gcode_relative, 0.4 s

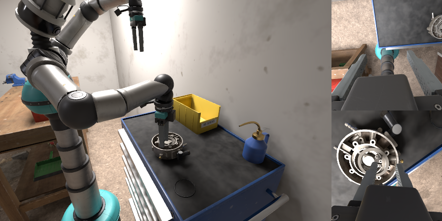R 362 -374 80, -1 0 -100, -73 -69 1, 36. L 400 -28 399, 0 0 -100, 0 -100 0, 80. Camera 123 -860 461, 41 81 -42, 89 -46 -1

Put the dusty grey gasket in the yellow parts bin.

T1 G91 G1 X-0.9 Y0.2 Z-12.0 A0.0 B0.0 C0.0 S35.8
